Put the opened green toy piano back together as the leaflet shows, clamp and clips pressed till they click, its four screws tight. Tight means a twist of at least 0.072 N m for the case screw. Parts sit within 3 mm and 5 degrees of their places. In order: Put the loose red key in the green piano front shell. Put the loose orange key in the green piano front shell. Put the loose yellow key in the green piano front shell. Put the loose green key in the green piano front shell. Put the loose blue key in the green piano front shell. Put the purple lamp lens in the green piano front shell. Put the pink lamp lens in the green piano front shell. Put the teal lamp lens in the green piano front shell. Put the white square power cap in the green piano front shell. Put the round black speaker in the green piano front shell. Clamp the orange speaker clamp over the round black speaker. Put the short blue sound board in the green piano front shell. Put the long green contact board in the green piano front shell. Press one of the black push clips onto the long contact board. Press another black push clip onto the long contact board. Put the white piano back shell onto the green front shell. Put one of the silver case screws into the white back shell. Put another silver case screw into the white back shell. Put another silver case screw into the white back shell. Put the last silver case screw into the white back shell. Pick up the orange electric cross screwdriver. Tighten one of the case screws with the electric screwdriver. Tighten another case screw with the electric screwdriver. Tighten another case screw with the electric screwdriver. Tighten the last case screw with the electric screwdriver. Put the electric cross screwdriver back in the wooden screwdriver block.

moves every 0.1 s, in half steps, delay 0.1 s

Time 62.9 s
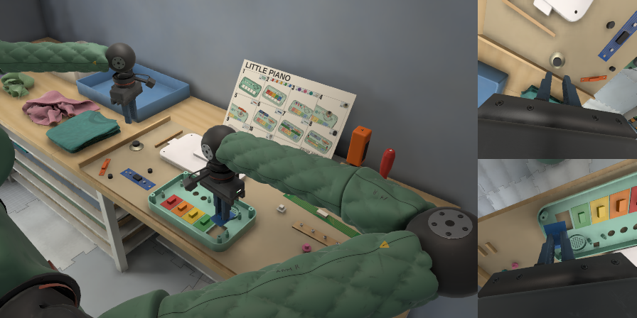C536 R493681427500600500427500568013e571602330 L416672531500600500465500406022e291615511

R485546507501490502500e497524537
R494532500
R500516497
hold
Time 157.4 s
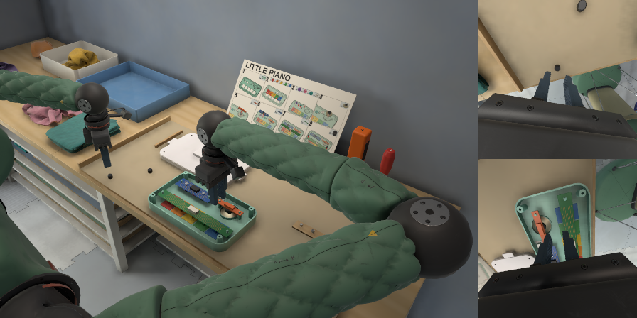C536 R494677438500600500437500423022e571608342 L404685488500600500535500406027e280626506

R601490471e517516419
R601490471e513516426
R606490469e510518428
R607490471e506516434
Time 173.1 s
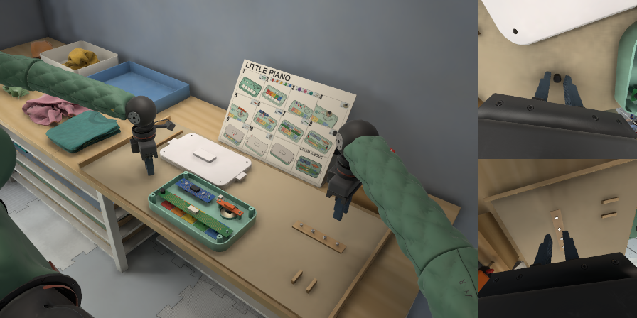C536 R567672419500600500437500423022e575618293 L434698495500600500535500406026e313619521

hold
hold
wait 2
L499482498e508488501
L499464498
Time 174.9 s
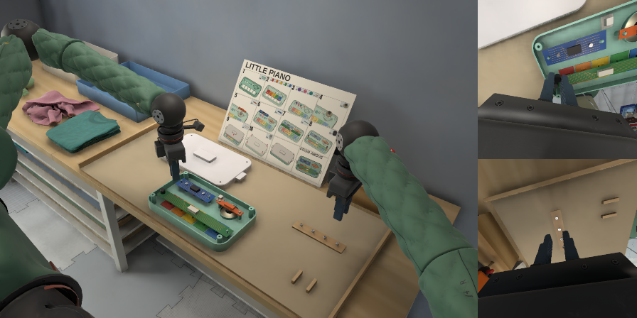C536 R567672419500600500437500423022e575618293 L461681465499600500535500406014e352601523

L568498423e619492485
L567498421e616492479
L567498421e614494476
L565496420e613496471
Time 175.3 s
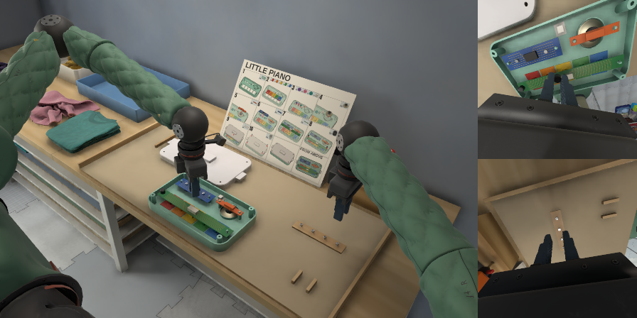C536 R567672419500600500437500423022e575617293 L476681448499600500535500406014e377597520

L565496420e612500467
L562500425e603502464
L554506437
L542512451
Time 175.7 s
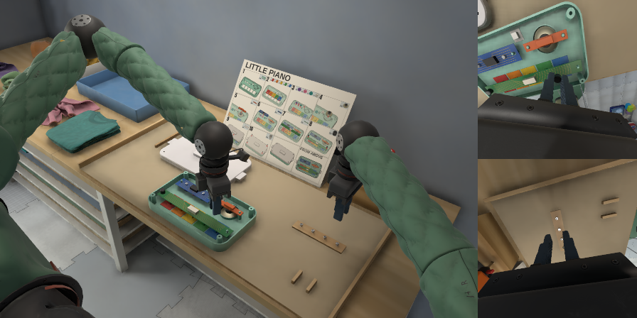C536 R567672419500600500437500423022e575617293 L491681431499600500535500406014e400595512

L524518469
L508520488
L499514498
L497504500
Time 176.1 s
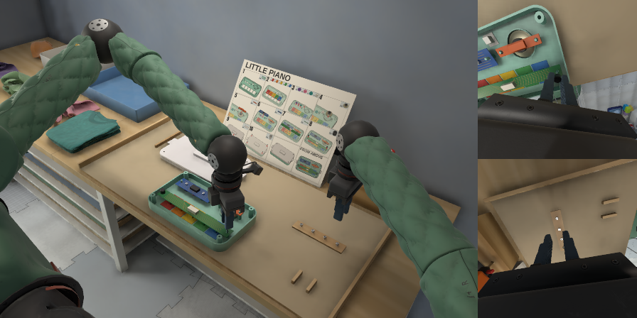C536 R567672419500600500437500423022e575617293 L497685424499600500535500406014e410596508

hold
hold
hold
hold
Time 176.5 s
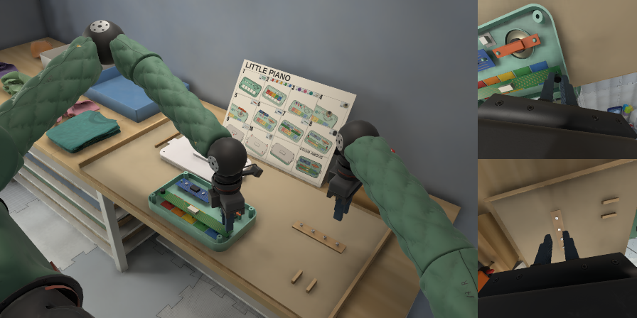C536 R567672419500600500437500423022e575617293 L497686423500600500535500406014e411597508

L496496501
L494496502
hold
hold
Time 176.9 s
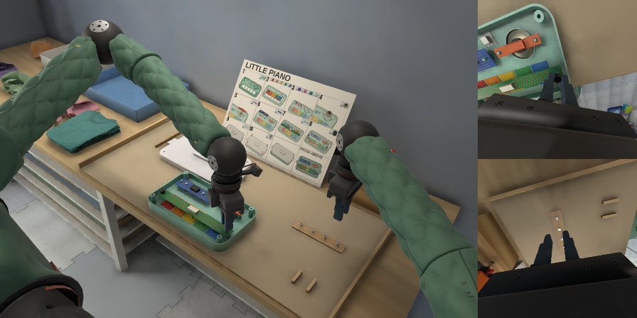C536 R567672419500600500437500423022e575617293 L497686424500600500535500406014e410597509

hold
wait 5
L498504501502498499500
L498512501
L497514500
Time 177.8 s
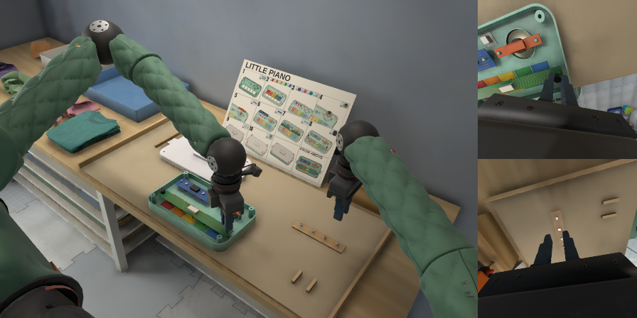C536 R567672419500600500437500423022e575617293 L497687424500600500536500407014e410597509

L497514500
L497512500
L499510498
L499506498
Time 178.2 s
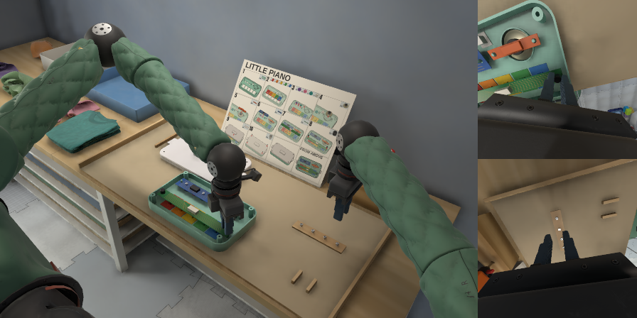C536 R567672419500600500437500423022e575617293 L497691424500600500536500407014e411599509

hold
hold
L497502500500500500510
L497502500500500500508
hold
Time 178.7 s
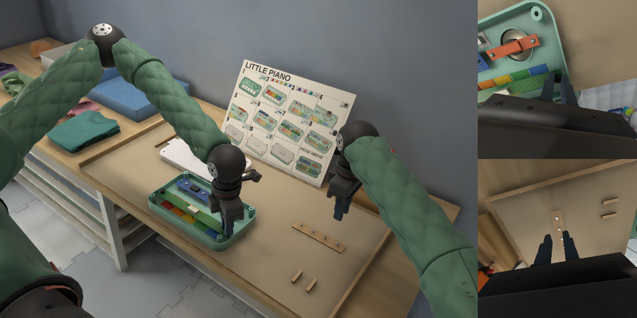C536 R567672419500600500437500423022e575617293 L497691424500600500536500407020e411599509

L497496500
L497492500
L497486500
L497482500
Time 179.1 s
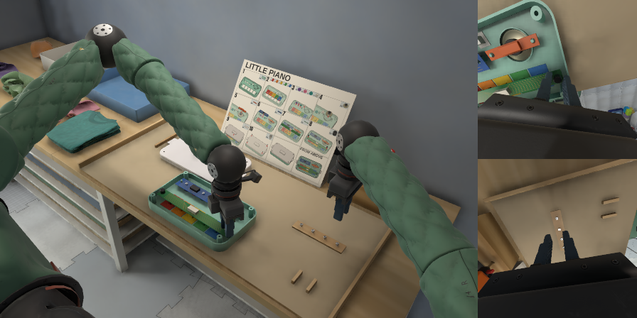C536 R567672419500600500437500423022e575617293 L497691424500600500536500407022e411599509

L497482500
L497486500
hold
hold
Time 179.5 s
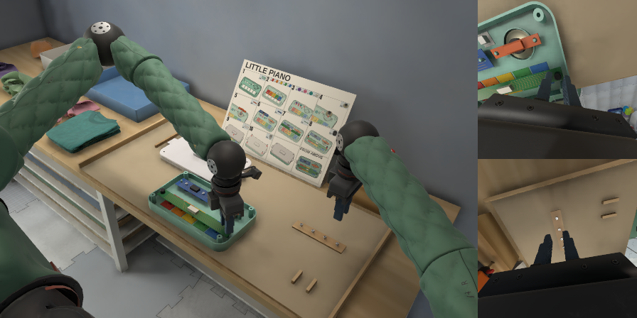C536 R567672419500600500437500423022e575617293 L497688424500600500536500407022e411598509

L499496498500500500478
hold
hold
hold
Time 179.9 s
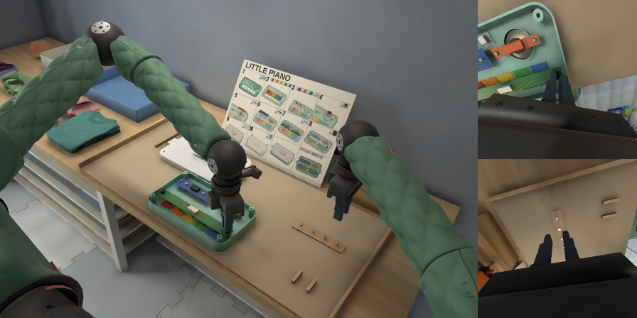C536 R567672419500600500437500423022e575617293 L497688424500600500536500407000e411598508

L497500500
L497508500
L497516500
L497520500e511518501
